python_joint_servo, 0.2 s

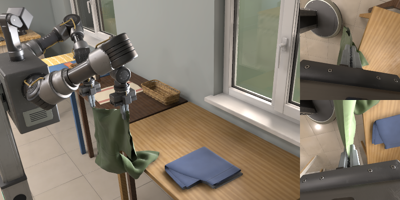R joints 132 45 -128 137 -65 15 -95, 389 -305 1146, 0 0 -100, 100 0 0, 3. L joints 111 9 -118 126 -59 3 113, 390 92 1057, 0 0 -100, 100 0 0, 3. Torso joints 856. Base. Camera -189 -1485 1836, 47 77 -43, 83 -55 -8
right.servo_j([2.297, 0.778, -2.239, 2.383, -1.134, 0.259, -1.650])
right.gripper.move(0.003)
left.servo_j([1.935, 0.150, -2.055, 2.200, -1.024, 0.058, 1.980])
left.gripper.move(0.003)
torso.move(0.856)
base.move(0.000, 0.000, 0.000)

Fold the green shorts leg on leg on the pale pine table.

right.servo_j([2.302, 0.779, -2.236, 2.383, -1.137, 0.266, -1.651])
right.gripper.move(0.005)
left.servo_j([1.941, 0.150, -2.053, 2.202, -1.024, 0.064, 1.982])
left.gripper.move(0.000)
torso.move(0.830)
